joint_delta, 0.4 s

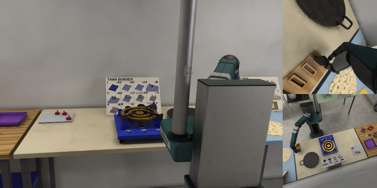R joints 36 65 58 41 -43, 601 -403 901, -40 -22 -89, 91 2 -41, 0, tips 15 36 124, 18 55 126, 7 45 63. Torso joints 708. Base. Camera -855 432 1464, 96 -14 -26, -14 -99 3

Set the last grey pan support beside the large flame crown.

R500442508551500501t501512496i501486495m500500499 B500500500
